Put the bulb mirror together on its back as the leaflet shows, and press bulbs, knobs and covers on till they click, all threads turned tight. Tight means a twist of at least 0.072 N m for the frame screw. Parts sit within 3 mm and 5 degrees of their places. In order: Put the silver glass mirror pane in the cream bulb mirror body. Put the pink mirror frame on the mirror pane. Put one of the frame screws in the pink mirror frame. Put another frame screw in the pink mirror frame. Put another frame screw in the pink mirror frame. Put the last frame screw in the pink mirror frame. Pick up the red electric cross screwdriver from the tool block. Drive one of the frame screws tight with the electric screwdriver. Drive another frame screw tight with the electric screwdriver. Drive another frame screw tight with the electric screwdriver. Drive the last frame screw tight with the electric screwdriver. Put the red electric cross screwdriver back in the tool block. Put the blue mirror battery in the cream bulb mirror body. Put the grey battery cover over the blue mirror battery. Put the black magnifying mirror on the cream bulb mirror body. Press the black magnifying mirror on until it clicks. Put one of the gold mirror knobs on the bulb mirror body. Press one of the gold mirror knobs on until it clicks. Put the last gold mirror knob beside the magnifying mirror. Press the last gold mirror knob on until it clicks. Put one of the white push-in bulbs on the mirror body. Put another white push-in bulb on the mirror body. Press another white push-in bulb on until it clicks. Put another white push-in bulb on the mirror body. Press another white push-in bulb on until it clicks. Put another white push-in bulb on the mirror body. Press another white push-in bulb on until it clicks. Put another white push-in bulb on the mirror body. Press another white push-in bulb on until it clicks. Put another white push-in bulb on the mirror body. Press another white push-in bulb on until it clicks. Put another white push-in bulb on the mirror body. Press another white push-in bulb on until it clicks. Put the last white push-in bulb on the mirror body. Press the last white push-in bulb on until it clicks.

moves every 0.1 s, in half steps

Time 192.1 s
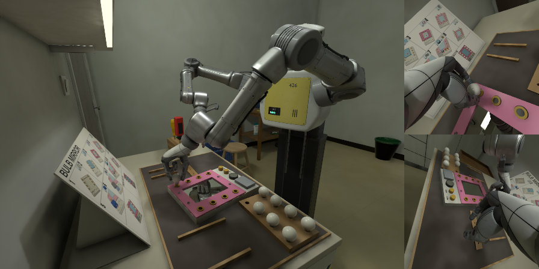C518 R497579463500600500493500400017t515527635i516574635m507547580r489544571e483485560 L471591402500600500600500493016t515472634i517428635m507451568r489453560e564485387

L503510500t501483496
L504508499t501484496i502514496
L503504500t501486496i502513496
Lt500487497i501512497
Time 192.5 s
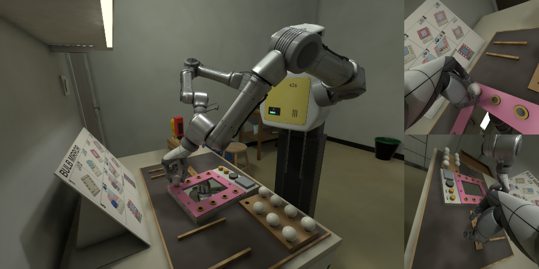C518 R497579463500600500493500400017t515527635i516574635m507547580r489544571e483485560 L471593402500600500600500493016t515472634i517428635m507451568r489453560e564487387

Lt500487497i501511497
Lt501484496i502513497
Lt502475492i504523493m500500501r500501501
L501500501t504462484i506535484
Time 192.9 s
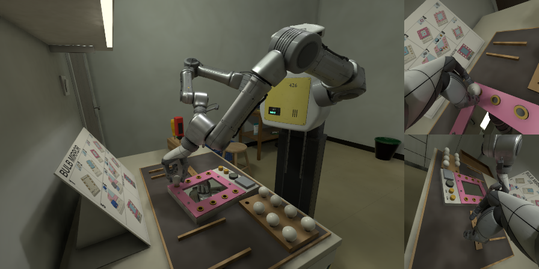C518 R497579463500600500493500400017t515527635i516574635m507547580r489544571e483485560 L471592402500600500600500493015t515472634i517429635m507451568r489453560e564487387

L501502501t505458481i507539481
L501506501t505457481i507539481
L501512501t505458481m500500499r500500499
L500516500t505458481i508539481
